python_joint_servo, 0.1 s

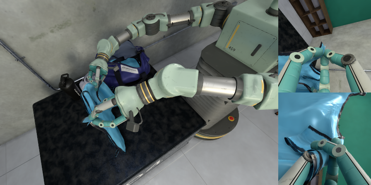R joints 88 33 -97 38 -16 48 112, 806 -230 355, 68 72 -17, 49 -28 82, 29, tips 0 16 136, 0 -21 136, 30 4 127. L joints 111 7 -110 57 -135 37 69, 824 -9 486, 92 -27 -29, 33 12 93, 0, tips 0 5 147, 11 -6 147, -6 -3 147. Torso joints 213. Camera 766 204 834, -22 -50 -83, -85 52 -9
right.servo_j([1.542, 0.578, -1.685, 0.663, -0.272, 0.845, 1.963])
right.gripper.move(0.029)
right.move_thumb(0.000, 0.016, 0.136)
right.move_index(0.000, -0.021, 0.136)
right.move_middle(0.030, 0.004, 0.127)
left.servo_j([1.930, 0.124, -1.914, 0.988, -2.352, 0.653, 1.202])
left.gripper.move(0.000)
left.move_thumb(0.000, 0.005, 0.147)
left.move_index(0.011, -0.006, 0.147)
left.move_middle(-0.006, -0.003, 0.147)
torso.move(0.213)

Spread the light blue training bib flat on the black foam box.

right.servo_j([1.525, 0.557, -1.672, 0.524, -0.288, 0.989, 1.888])
right.gripper.move(0.046)
right.move_thumb(0.000, 0.026, 0.127)
right.move_index(-0.030, -0.017, 0.114)
right.move_middle(0.028, -0.016, 0.120)
left.servo_j([1.916, 0.096, -1.911, 0.951, -2.366, 0.645, 1.208])
left.gripper.move(0.020)
left.move_thumb(0.000, -0.016, 0.134)
left.move_index(-0.015, 0.008, 0.129)
left.move_middle(0.019, 0.011, 0.127)
